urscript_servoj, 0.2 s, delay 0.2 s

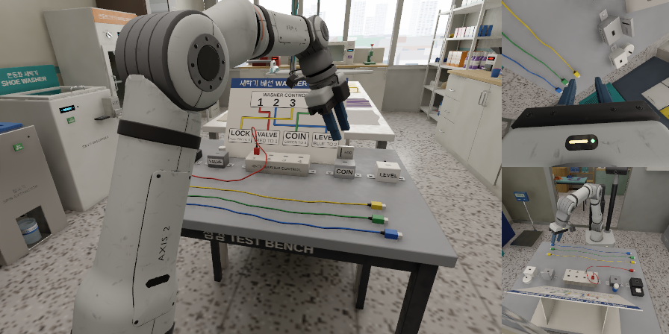R joints 26 17 75 -19 74 -77, 549 -319 182, 8 -39 -92, 79 -53 30, 36. Torso joints 217. Camera -117 -192 373, 91 13 -40, 12 -99 -3
servoj([0.4564, 0.2976, 1.3011, -0.3364, 1.2937, -1.3397])
rq_move(172)
set_torso([0.217])

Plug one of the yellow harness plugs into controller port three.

servoj([0.5089, 0.3056, 1.3640, -0.5325, 1.2461, -1.5551])
